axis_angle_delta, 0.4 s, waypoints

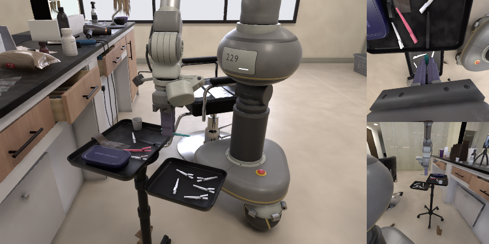R 576 53 654, 0 0 -100, -89 -46 0, 8. Camera 1016 514 993, -66 -61 -44, -68 74 0

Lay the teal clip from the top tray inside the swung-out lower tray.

position: 1.4 7.9 -7.1; rotation: 0.64 -0.25 -0.73 0.7; gripper: 0.5
